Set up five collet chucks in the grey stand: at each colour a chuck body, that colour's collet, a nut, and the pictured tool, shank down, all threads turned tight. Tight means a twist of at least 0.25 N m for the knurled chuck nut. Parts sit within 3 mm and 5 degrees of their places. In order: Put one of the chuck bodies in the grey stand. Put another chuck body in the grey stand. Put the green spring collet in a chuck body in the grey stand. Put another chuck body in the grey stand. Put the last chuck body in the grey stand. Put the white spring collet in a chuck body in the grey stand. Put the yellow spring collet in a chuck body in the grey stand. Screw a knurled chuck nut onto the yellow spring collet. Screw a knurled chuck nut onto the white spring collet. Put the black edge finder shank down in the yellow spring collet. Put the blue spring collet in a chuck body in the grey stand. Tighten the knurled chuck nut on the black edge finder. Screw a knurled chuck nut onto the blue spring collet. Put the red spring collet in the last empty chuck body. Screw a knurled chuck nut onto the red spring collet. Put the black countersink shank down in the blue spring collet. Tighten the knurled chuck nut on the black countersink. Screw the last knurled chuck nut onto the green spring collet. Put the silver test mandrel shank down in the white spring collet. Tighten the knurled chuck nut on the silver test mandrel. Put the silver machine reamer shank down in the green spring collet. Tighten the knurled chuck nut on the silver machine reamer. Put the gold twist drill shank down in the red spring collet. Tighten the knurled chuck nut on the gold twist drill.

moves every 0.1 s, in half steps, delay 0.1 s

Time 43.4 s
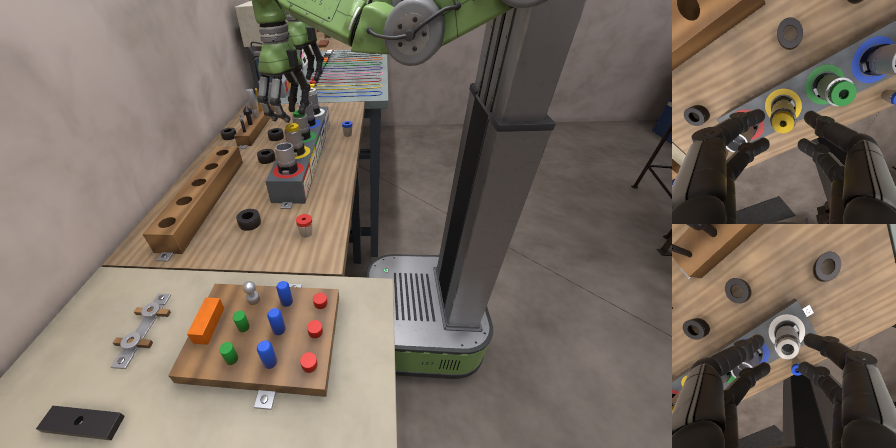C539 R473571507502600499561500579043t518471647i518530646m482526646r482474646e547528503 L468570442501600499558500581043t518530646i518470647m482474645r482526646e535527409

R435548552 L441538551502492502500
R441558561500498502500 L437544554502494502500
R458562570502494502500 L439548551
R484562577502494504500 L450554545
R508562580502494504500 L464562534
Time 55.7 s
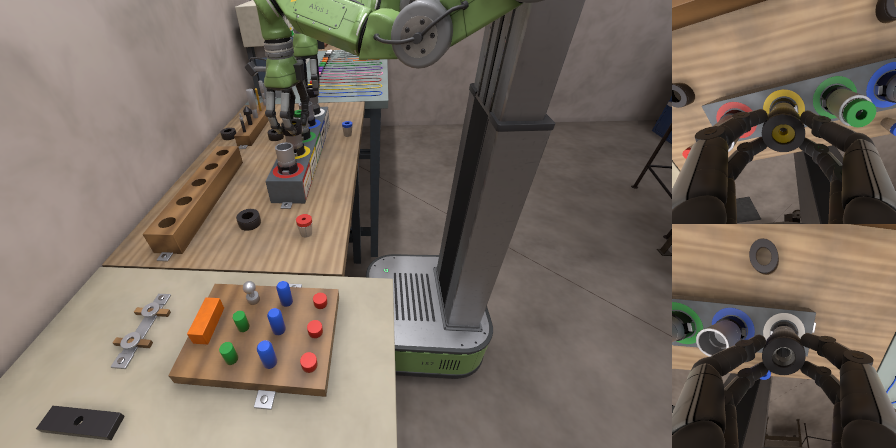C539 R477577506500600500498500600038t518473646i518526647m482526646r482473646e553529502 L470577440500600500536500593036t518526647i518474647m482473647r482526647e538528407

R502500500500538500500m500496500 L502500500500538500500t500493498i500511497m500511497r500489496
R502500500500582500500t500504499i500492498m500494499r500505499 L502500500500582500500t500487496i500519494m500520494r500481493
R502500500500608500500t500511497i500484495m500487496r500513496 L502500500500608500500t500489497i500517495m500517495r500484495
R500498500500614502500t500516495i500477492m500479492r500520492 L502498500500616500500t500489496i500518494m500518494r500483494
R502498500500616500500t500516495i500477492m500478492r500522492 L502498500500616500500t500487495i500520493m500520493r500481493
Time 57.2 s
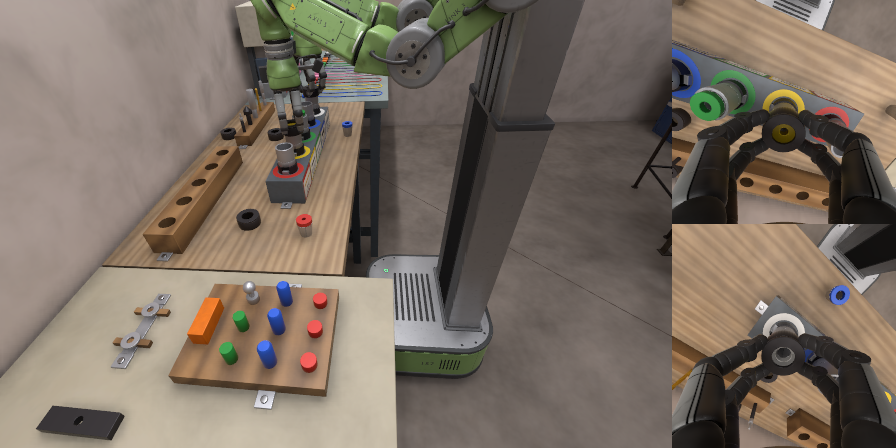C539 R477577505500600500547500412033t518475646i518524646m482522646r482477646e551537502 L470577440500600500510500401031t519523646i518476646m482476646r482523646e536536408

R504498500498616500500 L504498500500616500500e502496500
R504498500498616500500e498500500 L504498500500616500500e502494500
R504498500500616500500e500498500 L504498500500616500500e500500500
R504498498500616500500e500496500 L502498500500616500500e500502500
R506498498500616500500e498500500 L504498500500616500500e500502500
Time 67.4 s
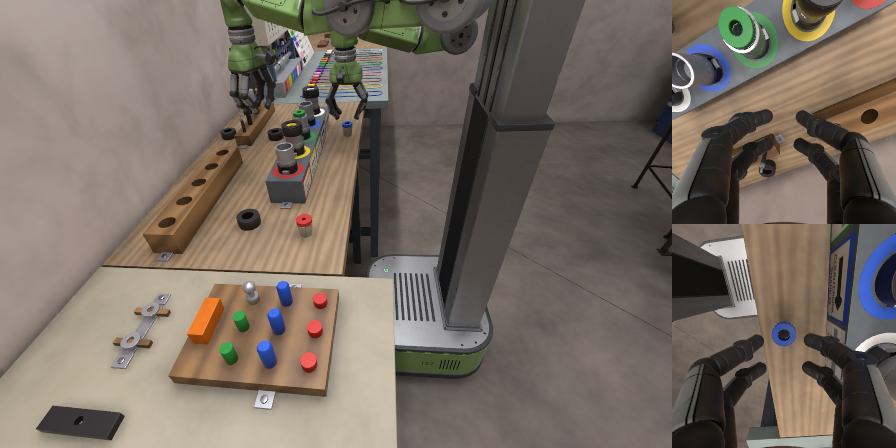C539 R504595498500600500402500518044t518470646i518530646m482530646r482470646e579547505 L443574467498600501453500412022t518519646i518481646m482482646r482519646e510517426

L456514546506394502500t500502502i500497502m500496502r500504502
Re500498500 L456516546506394500500t500501501i500497501e454486537
Re500496500 L454516547506392500500e452490539
Re500496500 L454516547506392500500e454492539
L456516544506394500500
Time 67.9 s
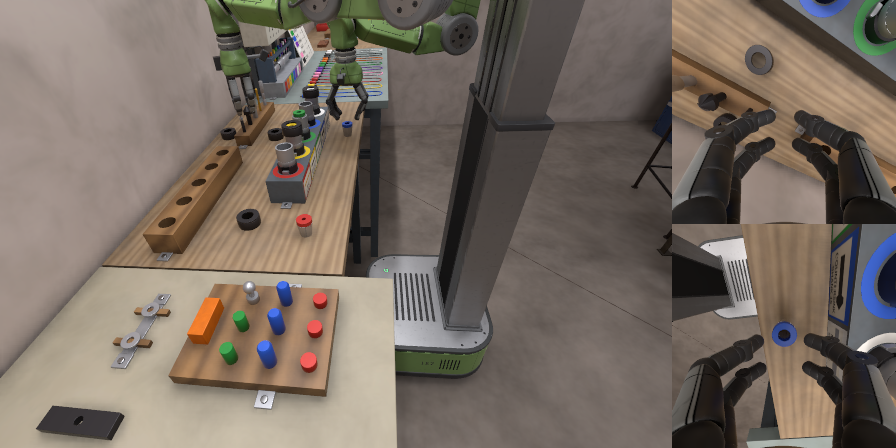C539 R504595498500600500402500518044t518470646i518530646m482530646r482470646e580547505 L431579480497600502546503411021t518519647i518482646m482482647r482518647e497512436

L462514540506406502500
L470510532506424502500
L483506519504454502500
hold
L502500498502496500500
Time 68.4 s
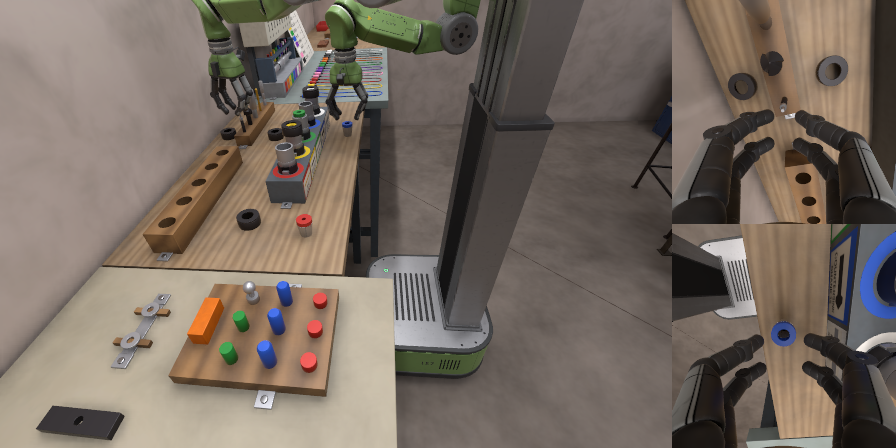C539 R504595498500600500402500518044t518470646i518530646m482530646r482470646e580547505 L421582489495600503594505466022t518519647i518481646m482481647r482519647e487506444

hold
hold
hold
hold
Re500488500 L500516498
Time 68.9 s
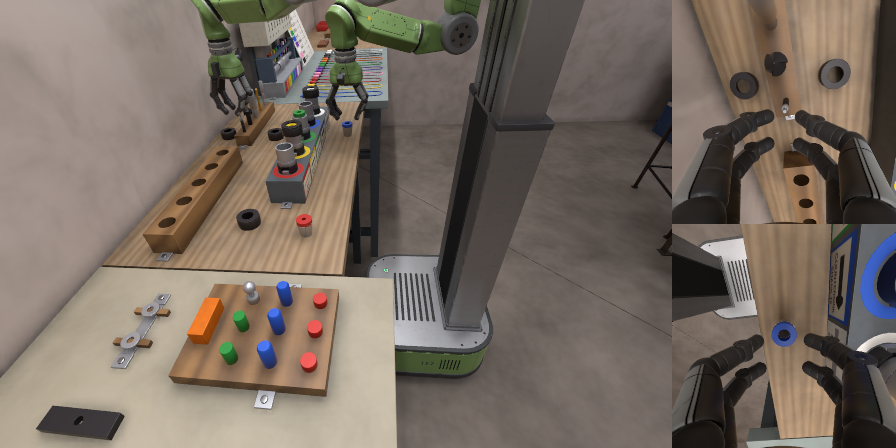C539 R504595498500600500402500518044t518470646i518530646m482530646r482470646e580547505 L421582489495600504594505467022t518519647i518481646m482481647r482519647e487506444

Re500486500 L500534498e494520502
L500548496
L502554496500500502500
L500542498
L502528498
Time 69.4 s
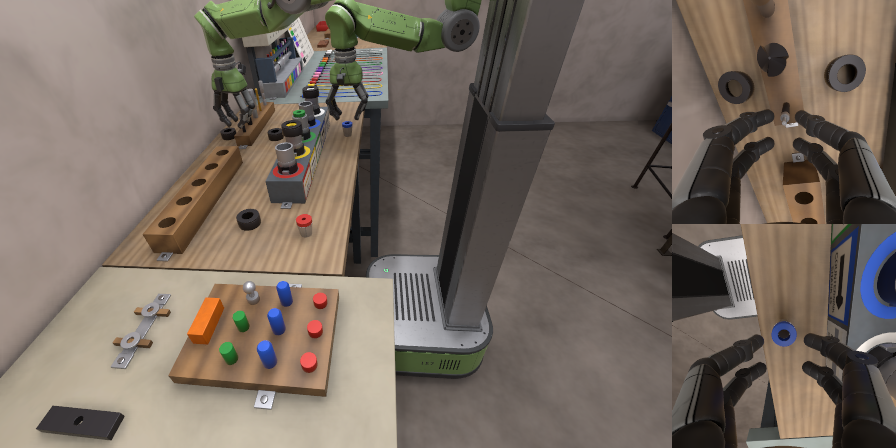C539 R504595498500600500402500518044t518470646i518530646m482530646r482470646e580545505 L421593489495600503594505467022t518519647i518481646m482481647r482519647e486509445

L502512498
hold
hold
hold
hold
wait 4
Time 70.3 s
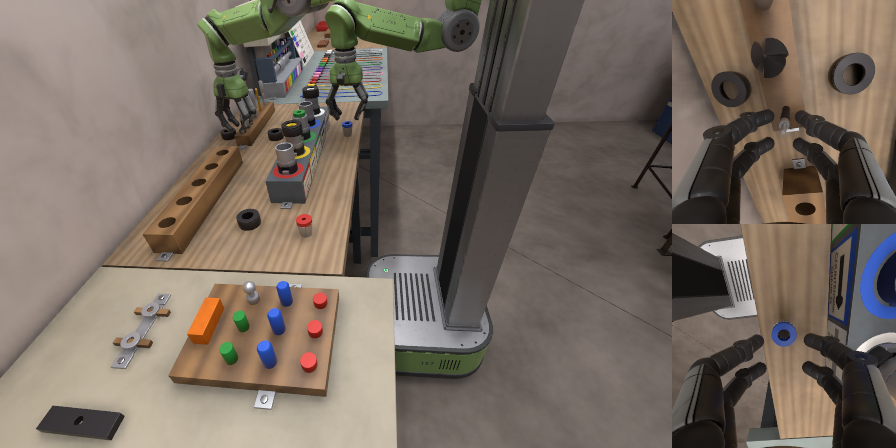C539 R504595498500600500402500518044t518470646i518530646m482530646r482470646e580545505 L421596489495600503594506467022t518519647i518481646m482481647r482519647e485510445

Lt500495500i500505500m500506500r500494500
hold
Lt500495500r500494500
Lt500495500i500505500m500506500r500494500
Lt500495500i500505500m500506500r500494500
Lt500495500i500505500m500506500r500494500
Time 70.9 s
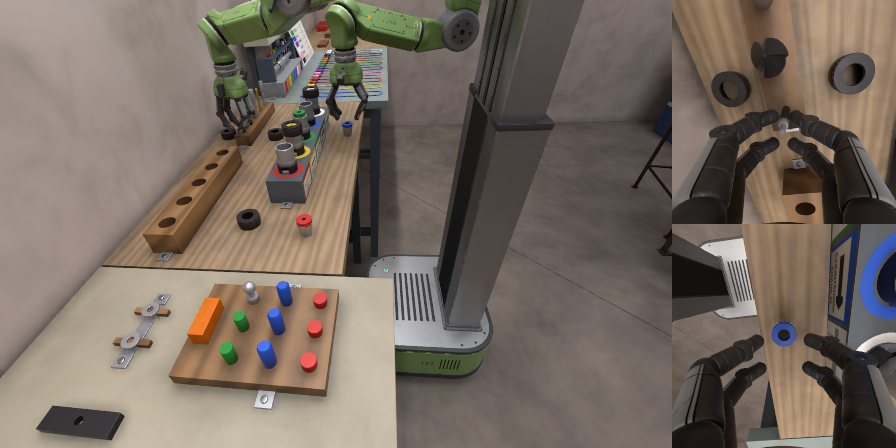C539 R504595498500600500402500518044t518470646i518530646m482530646r482470646e580545505 L421596489495600503594506467010t518512647i518487647m482488647r482512647e485510445

Lt500500499i500502500m500506500r500494500
L502498496t500497499i500504499m500503499r500497499
Lt500494497i500509496m500507496r500493496
Lt500490496i500513494m500511493r500489493
Lt500490496i500514494m500512494r500488494
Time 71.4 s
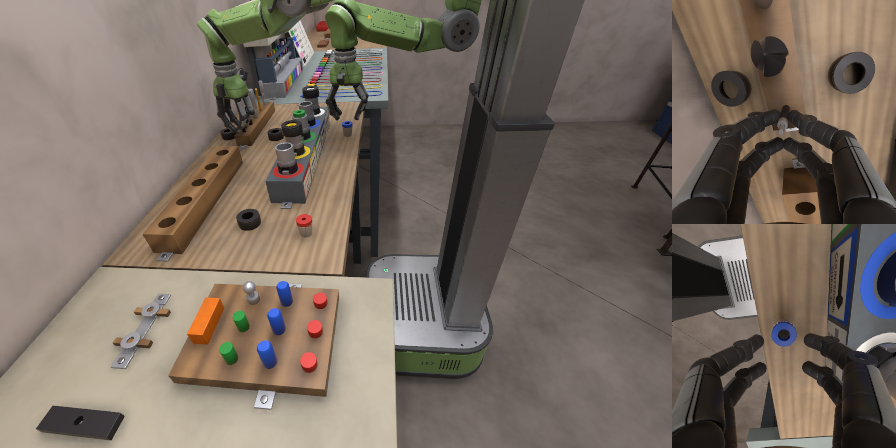C539 R504595498500600500402500518044t518470646i518530646m482530646r482470646e580545505 L421596489495600503594506467006t518511646i518489647m482494646r482506646e485511445

hold
hold
R502512498e498498500 L504472498e506508496
R500526498t500502500i500498500m500498500r500502500 L504448498e510504493
R500528498t500508500i500492500m500492500r500508500 L504432496e510496491
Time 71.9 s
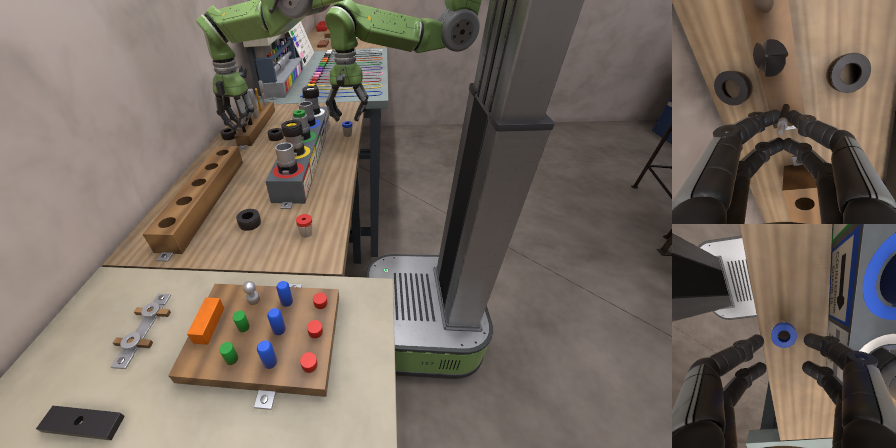C539 R504597498500600500402500518044t518470646i518530646m482530646r482470646e580545505 L421592489495600504594506467005t518510646i518489646m482494645r482506646e486511444

R502520498t500511500i500489500m500489500r500511500e500514500 L508430492e504492496
R502510498t500501500i500498500m500498500r500502500 L519440479500498500500
Rt500505499i500492498m500492498r500508498 L532456464500494498500
R502500498t500510496i500484494m500485494r500515494 L549464445500492498500
Rt500517494i500476491m500477491r500523491 L562464431500490498500
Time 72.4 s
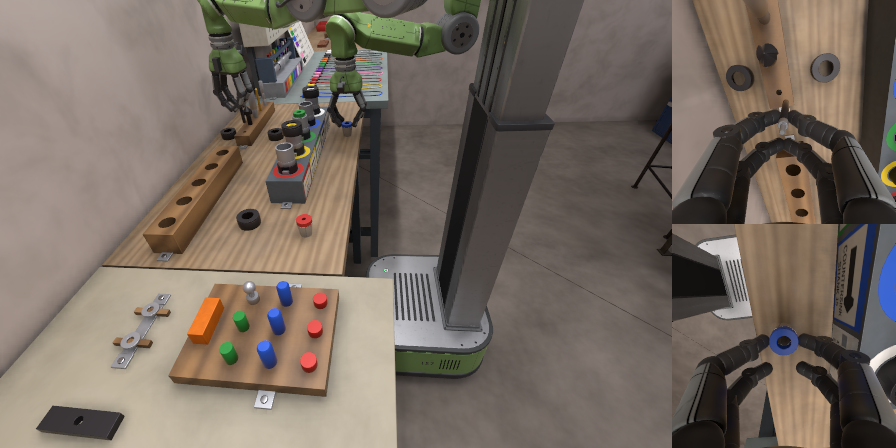C539 R504601498500600500402500518029t518478646i518522646m482520645r482480645e581547505 L425578484495600504595506470005t518510646i518489646m482494645r482506646e492513440

Ri500478492m500483493r500517493 L574464420498490498500
R502494498t500516495i500478492m500490497r500510497 L576462416498490498500
R502480494i500478492 L576464416498490498500
R497460490r500506498 L574464418498488498500e571510444
R487444477500498500500e492492502 L574464418500488498500e569518448
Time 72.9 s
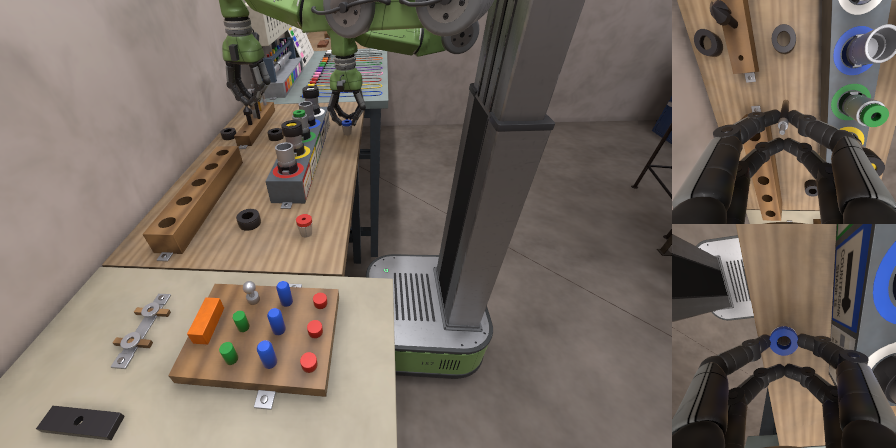C539 R504599497500600500402500518026t518480646i518521646m482506641r482494641e580547505 L444568464494600503597507478005t518510646i518489646m482494645r482506646e511518425

R474430465e454498506 L572464418500488498500e567524450
R462422464500498500500e462506502 L572466418498488498500e564520454
R452416469500498500500t500515494i500479492m500495498r500505498 L570466422498490496500
R449418477e454484493 L562476433498492496500e554510467
R447420487500498498500 L553488443498492498500
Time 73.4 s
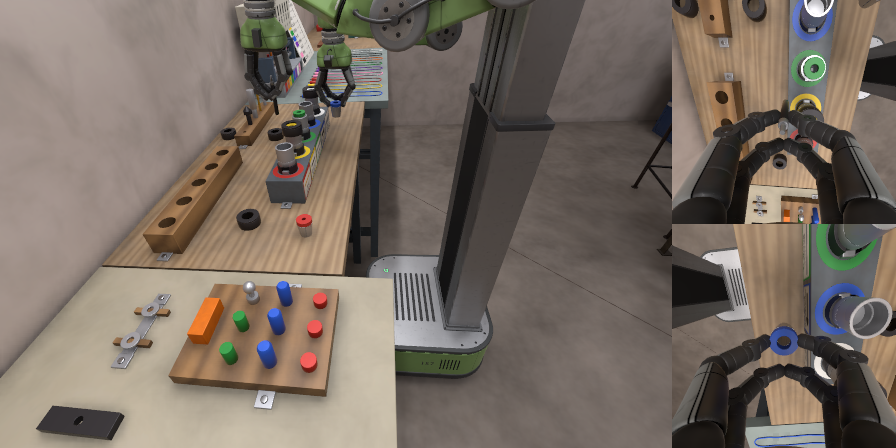C539 R495580490499600500401499517026t518480646i518521646m482506641r482494641e569544505 L462558444494600503599507488005t518510646i518489646m482494645r482506646e529522412

R446432495500498498500t500514495i500480493m500496498r500504498 L540502456498494498500
R446446499500498500500 L530512468500494498500
R448468499500498502500 L519512483
R450486499 L510506493
R456502496500498502500 L502502498498500498500
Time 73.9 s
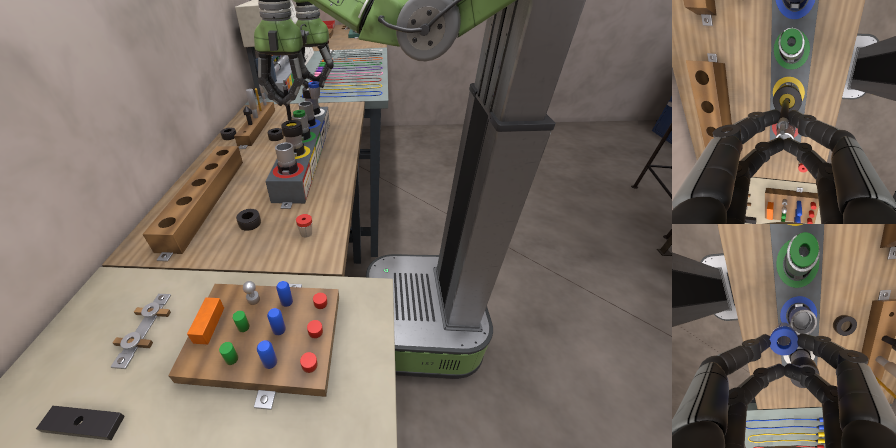C539 R480567489500600500401500515026t518480646i518521646m482506642r482494641e550532502 L469559435494600503599507492005t518510646i518489646m482494645r482506646e540525406

R466510494
R482506495
R496500498
hold
hold
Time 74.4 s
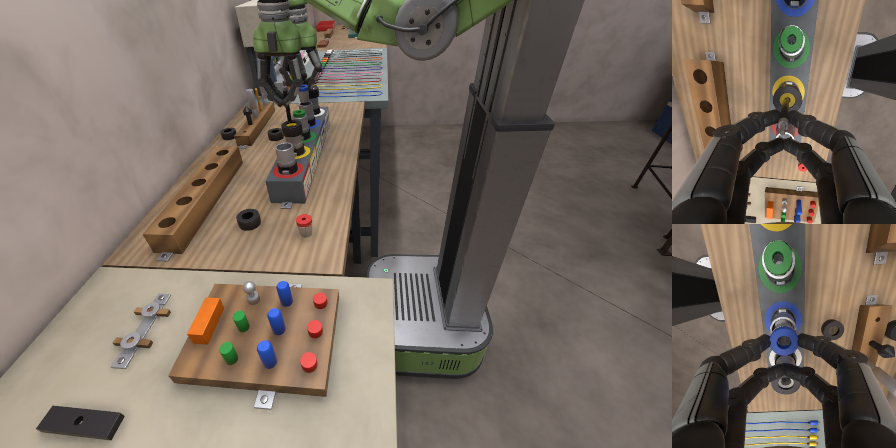C539 R475569488500600500401500514026t518480646i518521646m482506642r482494641e546534501 L469560435494600502600506492005t518510646i518489646m482494645r482506646e539525406

Re508466502
hold
hold
hold
hold
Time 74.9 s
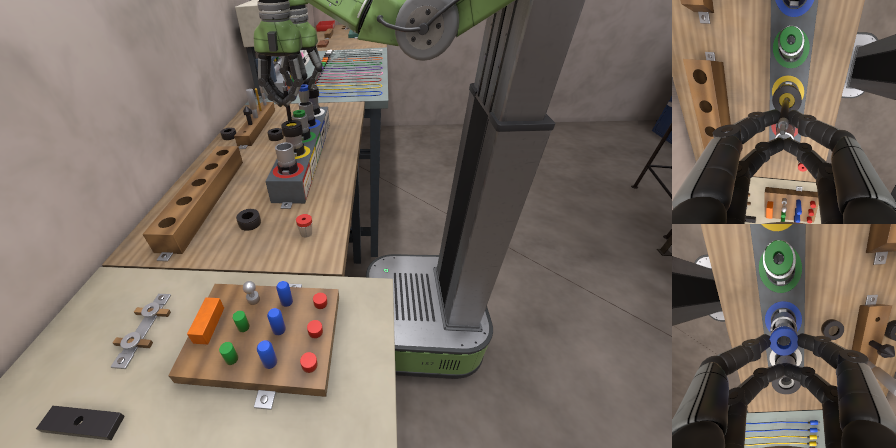C539 R475569488500600500401500514026t518480646i518521646m482506642r482494641e546534501 L469560435494600502600506492005t518510646i518489646m482494645r482506646e539525406

L504500502
hold
hold
hold
R502512502498500500500 L504500502
R504528502e508514502 L504502502500500498500
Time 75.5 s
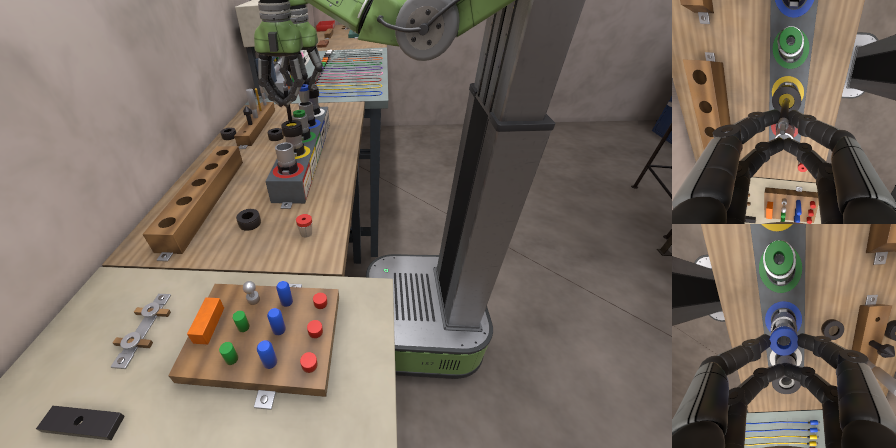C539 R475569488500600500401500514026t518480646i518521646m482506642r482494641e546534501 L469560435494600502600506492005t518510646i518489646m482494645r482506646e539525406

R506536500e512512501 L504508502
R504534500e510512501 L502514502e500502500
R502526500e504506500 L504516500e502514498
R502518500t500510497i500485496m500497499r500503499e502498500 L502516500e502516500
Rt500503499i500495499m500499500r500501500 L502520500
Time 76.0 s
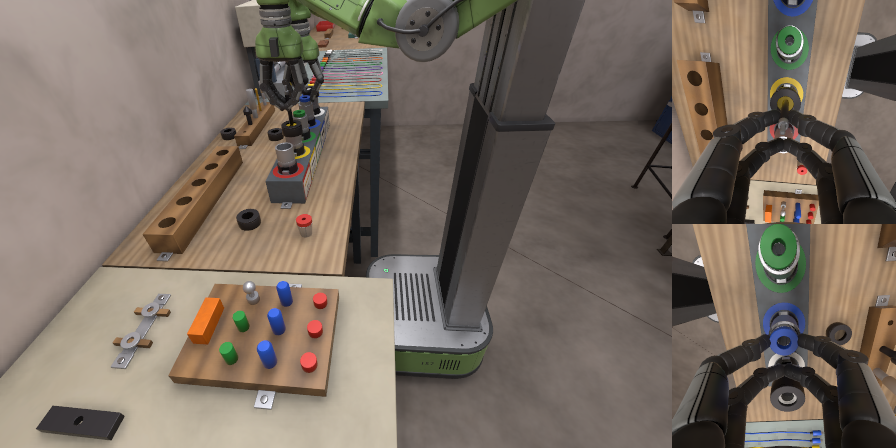C539 R475577488500600500401500514026t518480646i518521646m482506642r482494641e548537501 L470563436495600502600505492005t518510646i518489646m482494645r482506646e539526406

Rt500499500i500501500m500501500r500499500 L504530500500500500500
Ri500502500m500501500r500499500 L502538500
R502498500t500499500i500502500m500502500r500498500 L500542498
R500476500t500498500i500502500m500503500r500497500 L502536498
R498458500t500494500i500505500m500509501r500491501 L504528500t500494497i500510495m500508496r500492496
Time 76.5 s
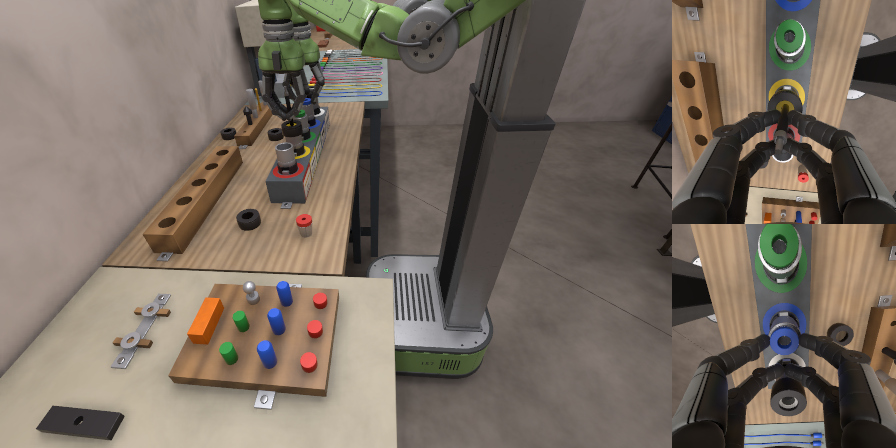C539 R475577488499600499401500514030t518478647i518524646m482508642r482492642e548537501 L469569436495600502600505492005t518510646i518489646m482494645r482506646e540530406

R488452501t500493500i500507500m500516503r500484503 Lt500498500i500503499m500503499r500497499
R474458501t500495500i500505501m500516504r500484504e468462496 L502500500t500505501i500494502m500494501r500506501
R458476500i500502500m500513503r500487503e460464494 Lt500511501i500488502m500489501r500511501e498504500
R444494497500496500500t500499500m500508502r500492502e448478493 Lt500515501i500484501m500484501r500516501
R430516496500472502500t500497500i500502500m500507501r500493501e435496491 L502502504500492498500t500518501i500481501m500481501r500519501
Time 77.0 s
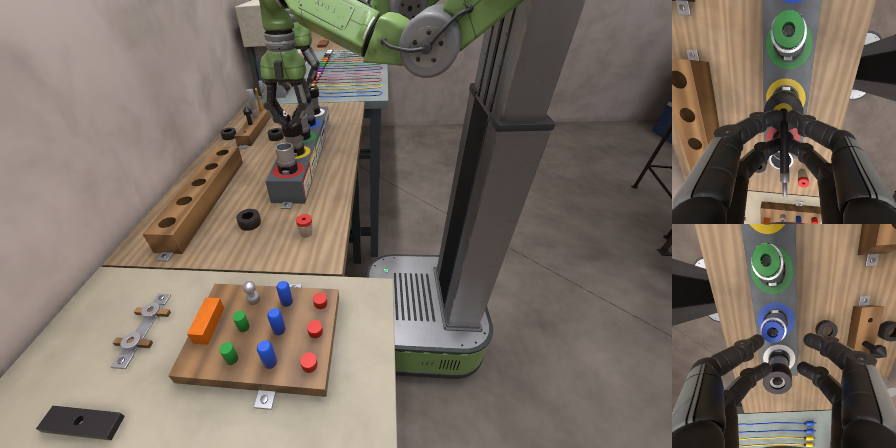C539 R470568488500600499401500514044t518471647i518530647m482525646r482475646e542529500 L470572436495600502600505492006t518511646i518489646m482491646r482509646e541532406

R414526497500448504500e429500492 L503500510500482496500t500514500i500485500m500483500r500517500
R404532497500430506500e423500492 L503502516498478494500m500489500r500511500
R400532497502420508500e421496492 L501502520498476494500m500494500
R398534502502416508500e421490492 L501502518498476496500t500501500i500498500
R398534506502416508500 L501502512500478498500
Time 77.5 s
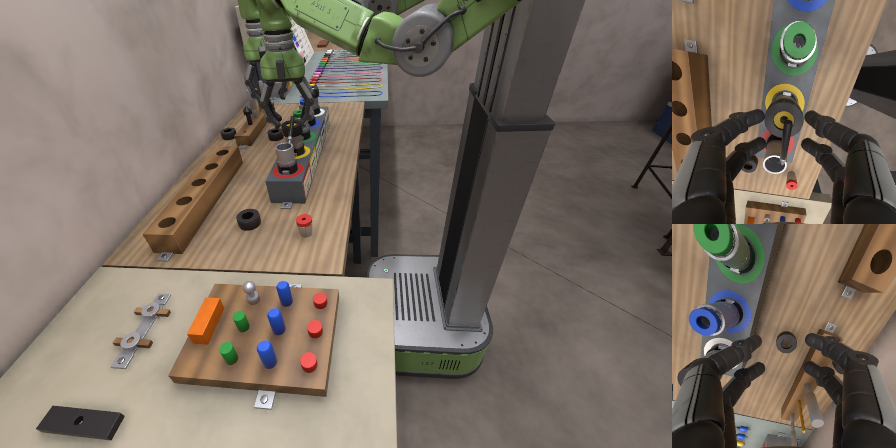C539 R447575487498600500405499468048t518468647i518532647m482531647r482469647e523527498 L470573439498600500600502506045t518530646i518470646m482470646r482530647e538531407

R400534509504416508500 L502510506500478498500
R401534513504416508500 L502516502500478500500
R403534523506416508500 L502516500500478500500
R408532533506420508500 L502512500500478500500t500498500i500502500m500503500
R424532542504440508500 L502506500500484500500t500496500i500505500m500505500
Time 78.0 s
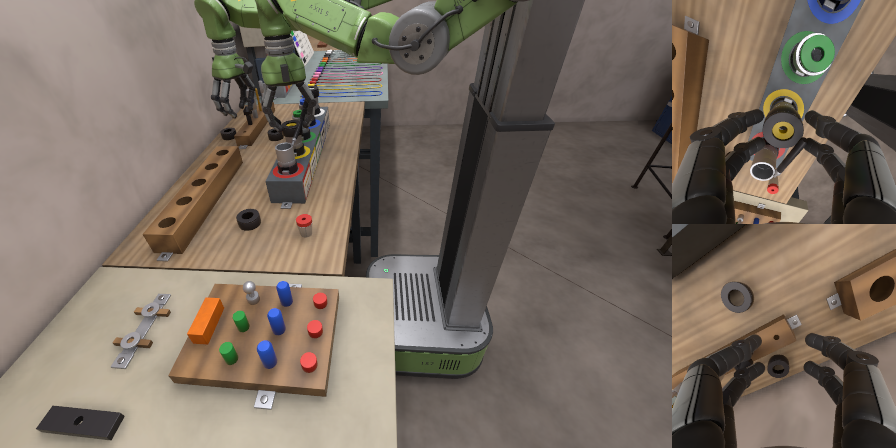C539 R421584491495600501452498412048t518468647i518532647m482531647r482468647e501521497 L470576440500600500596500526045t518531646i518469646m482469646r482531647e538530408

R443534549502464506500 L504502500500492500500t500496500
R465544548502482504500 Lt500496500i500505500m500505500
R482550543 Lt500496500i500505500m500500501
R494548534 Lt500496500i500500501m500499500
R499536526 Lt500498500i500504499m500505499r500496499
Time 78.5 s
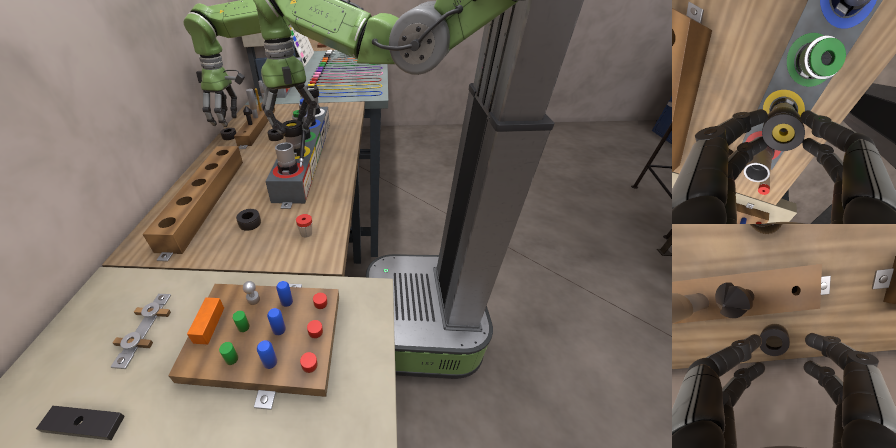C539 R407595502492600501481500402048t518468647i518532647m482531647r482468647e488516502 L470577440500600499594500534035t518525646i518474647m482473647r482531647e538530407

R503518512 Lt500496499i500509497m500511497r500490498
R502506504 L502500500r500492498
Lt500495498i500509497r500493498
R504498500 Lt500494498i500510498m500511497r500494499
Lt500493498i500511497m500512497r500493499
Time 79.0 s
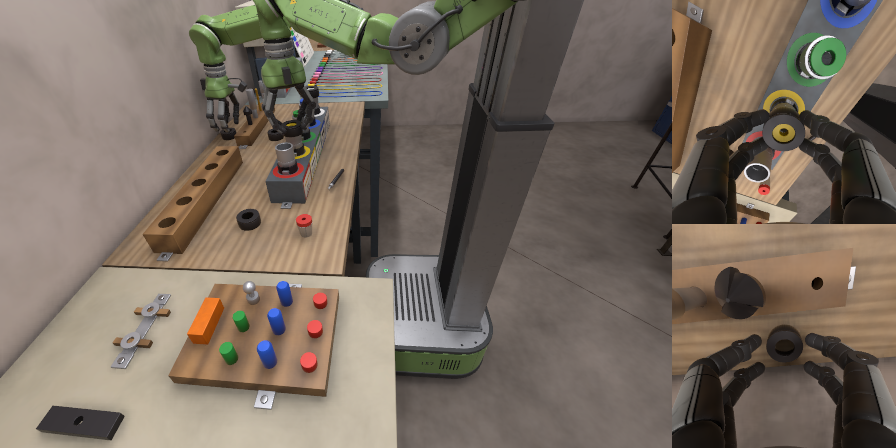C539 R406600505491600501481500402048t518468647i518532647m482531647r482468647e486516503 L470577440500600499594500534032t518524646i518476646m482475646r482526645e538530407

Lm500513496r500492498
Lt500493498i500512497
Lr500492498
hold
hold
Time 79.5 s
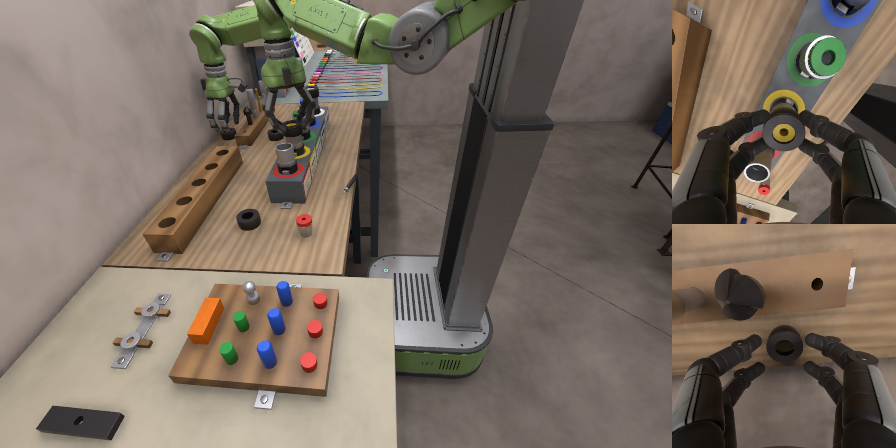C539 R406600505491600501481500402048t518468647i518532647m482531647r482468647e486516503 L470577440500600499594500534031t519524646i518476646m482475646r482525645e538530407

hold
R506496502
hold
hold
R502496500
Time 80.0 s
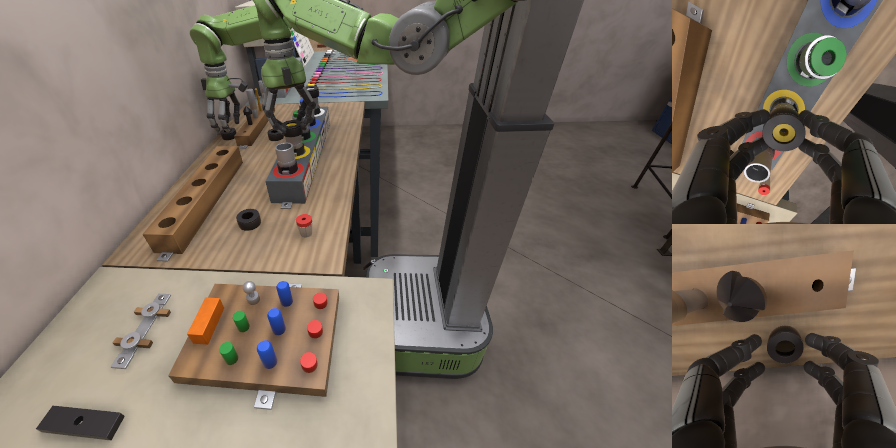C539 R406600505491600501481500402048t518468647i518532647m482531647r482468647e487517503 L470577440500600499594500534031t519524646i518476646m482475646r482525645e538530407

hold
hold
R504498500
hold
hold
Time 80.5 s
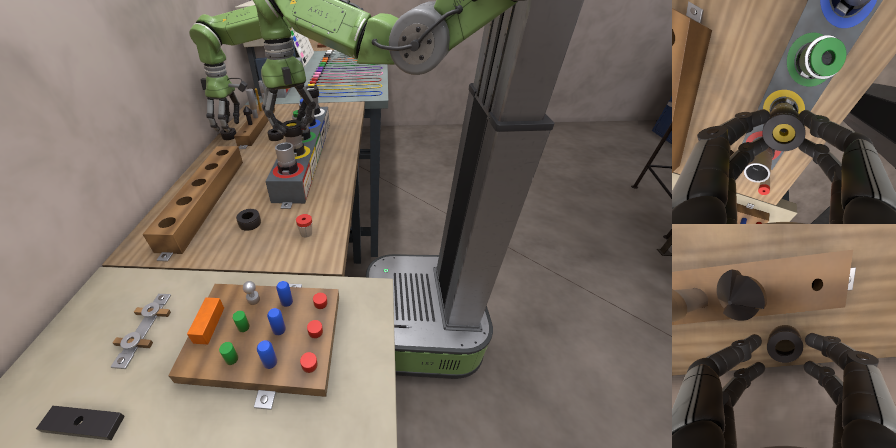C539 R406600505491600501481500402048t518468647i518532647m482531647r482468647e487517503 L470577440500600499594500534031t519524646i518476646m482475646r482525645e538530407

R504472500 L504498502502496500500t500496499i500507498m500508498r500495499
R506446500 Lt500499500i500501500m500501500r500499500
R510432499 L504498502500496500500t500501500i500499500m500499500r500501500
R520432499 L504494500t500502500i500499500m500499500r500501500
R538442498498500498500 L502478500t500503500i500498500m500499500r500502500
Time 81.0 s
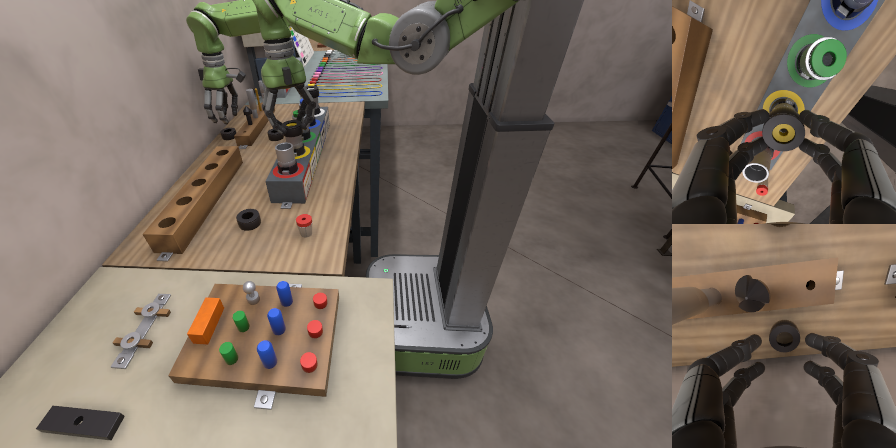C539 R407591505491600501481500402048t518468647i518532647m482531647r482468647e489516503 L470577440500600500593500536033t519524646i518475647m482473647r482526646e538530407

R558456495 L504460500500502502500t500503500i500498500m500498500r500503500
R582468492500498496500 L510452493500514502500t500504500i500496500m500497500r500503500
R602474488500496496500 L517454485500530500500i500496500
R613476486500496494500 L527468475500550498500t500503500r500502501
R615478486500496494500 L536482466500568500500m500499500
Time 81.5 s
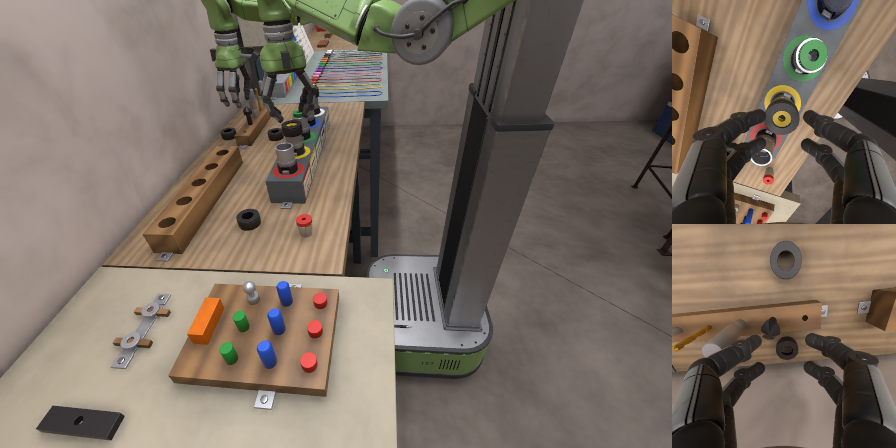C539 R423580504492600500483499402048t518468647i518532647m482531647r482468647e506522503 L471568439500600500597500526042t519529646i518471647m482470647r482529646e539526407

R615476486500496494500 L542494458500584500500
R616478488500496494500 L546500455498594500500
R616478488500498494500 L548502453498596500500
R616478488500498492500 L548504455498594498500
R616478488502496492500e590508499 L540502462498580498500e524504493
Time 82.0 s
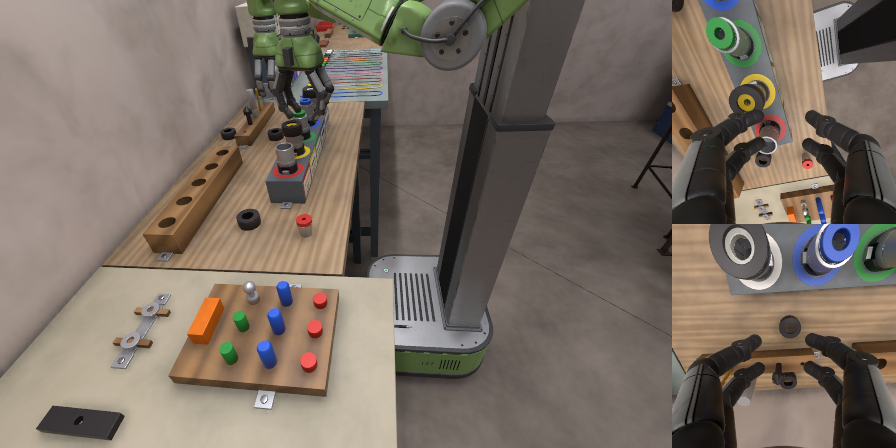C539 R452573500494600500485499401048t518468647i518532647m482531647r482468647e532525502 L482566429499600500589501454045t519531646i518469647m482470647r482531647e550529402

R616482488 L529502472498560500500
R612486488500496494500 L515502485500532500500
R602486488 L508500496
R580490492500498494500
R554494495500498494500
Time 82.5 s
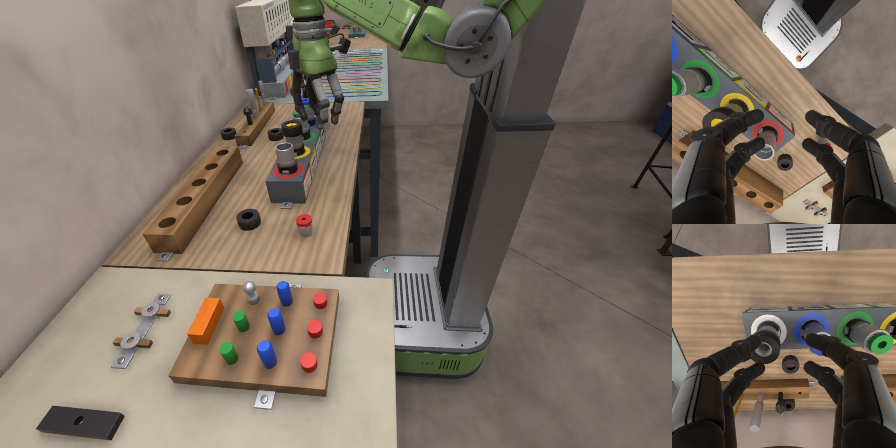C539 R481568497497600500488500401048t518468647i518532647m482531647r482468647e557526502 L488567422500600500560500420045t519531646i518469647m482470647r482531647e557531400

R528498496 L500500500500500500500
R510500497
hold
hold
L500500500
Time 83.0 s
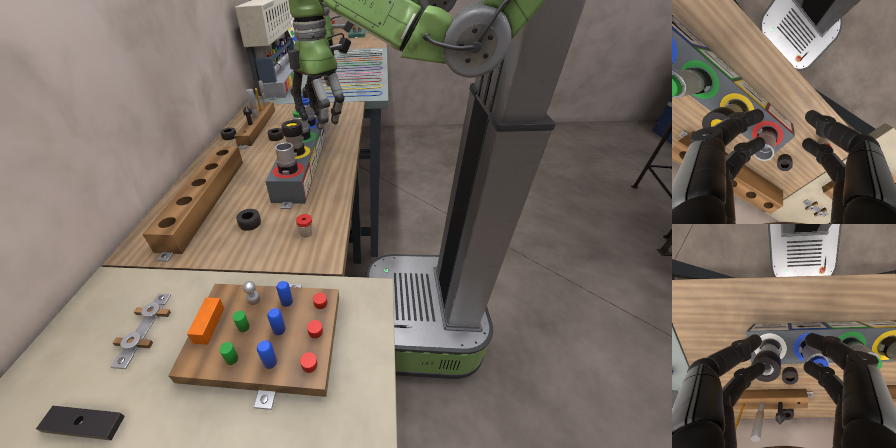C539 R488567497500600500489500401048t518468647i518532647m482531647r482468647e562524503 L488567423500600500560500420045t519531646i518469647m482470647r482531647e557531400

hold
hold
R500502500
hold
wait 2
B497500500
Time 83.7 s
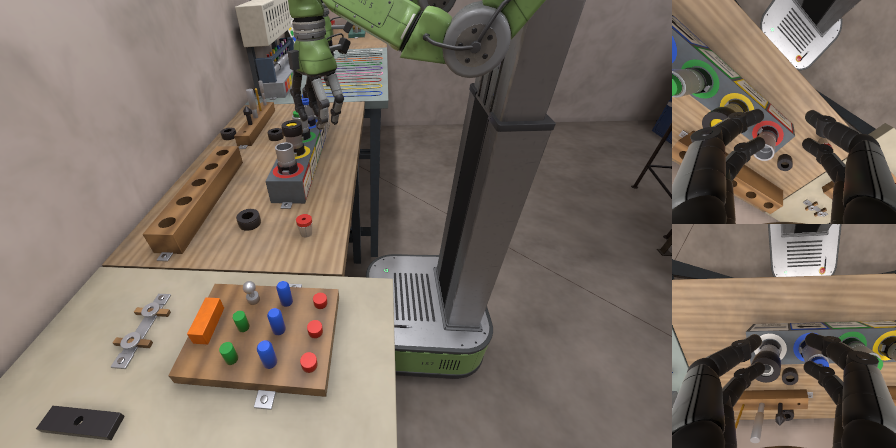C539 R488568497500600500489500401048t518468647i518532647m482531647r482468647e562524503 L488567423500600500560500420045t519531646i518469647m482470647r482531647e557531400

B489500500
B476500500
B464500500
B453500500
B445500500
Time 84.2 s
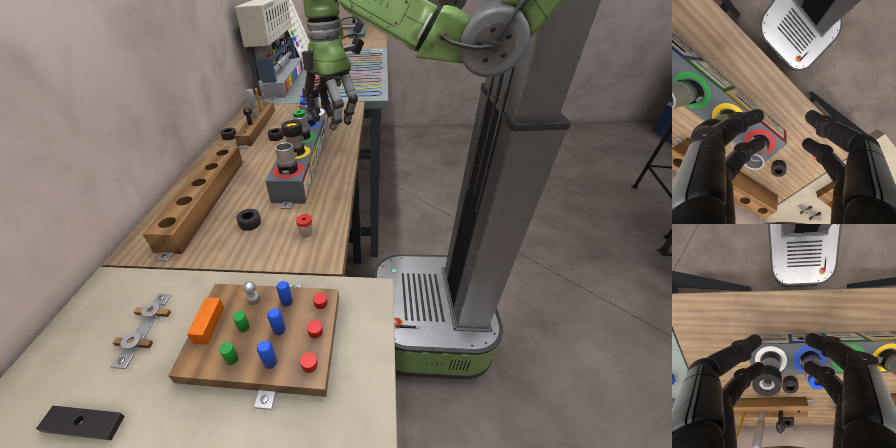C539 R498568496500600500489500401048t518468647i518532647m482531647r482468647e571524502 L498567422500600500560500420045t519531646i518469647m482470647r482531647e566531399

B440500500
B439500500
B440500500
B443500500
B449500500
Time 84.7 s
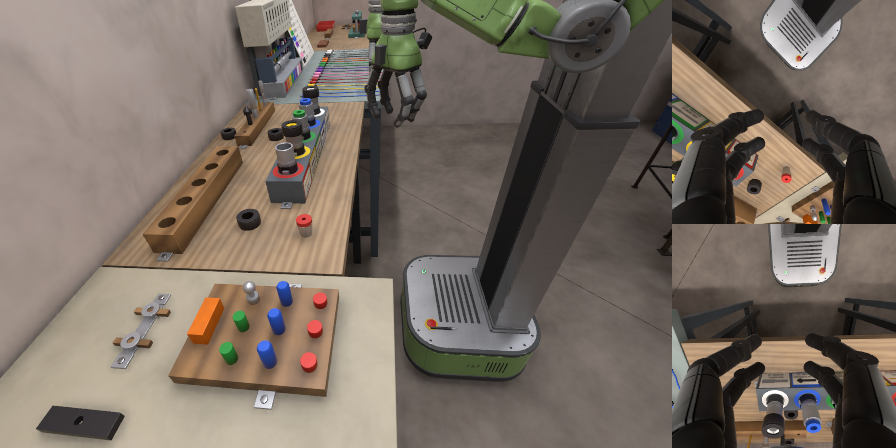C539 R530567493500600500489500401048t518468647i518532647m482531647r482468647e601524499 L530566419500600500560500420045t519531646i518469647m482470647r482531647e595531397

B458500500
B469500500
B481500500
hold
hold
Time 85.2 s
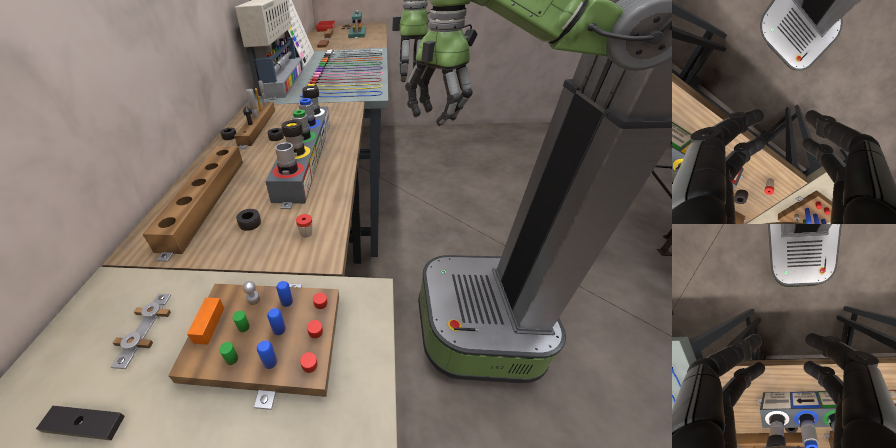C539 R548567491499600500489500401048t518468647i518532647m482531647r482468647e621524497 L548566417499600500560501420045t519531646i518469647m482470647r482531647e615531395

hold
hold
hold
hold
hold
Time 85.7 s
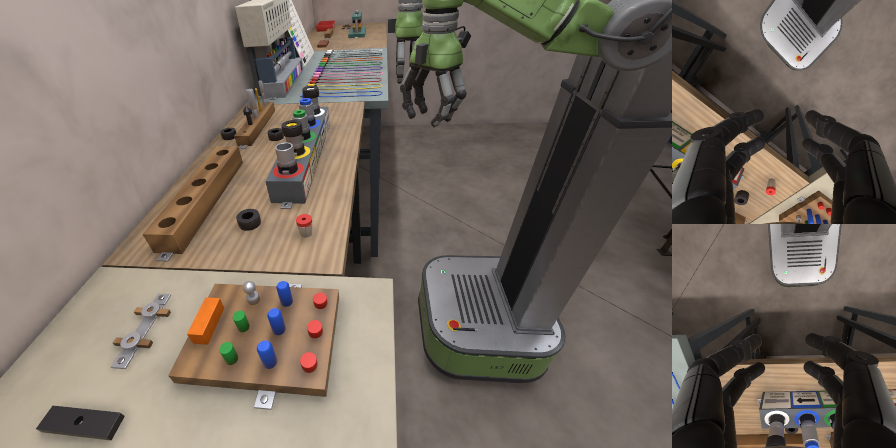C539 R546568491500600500489500401048t518468647i518532647m482531647r482468647e621524497 L546567417500600500560500420045t519531646i518469647m482470647r482531647e615531395

hold
hold
hold
hold
R502504500 L502504500
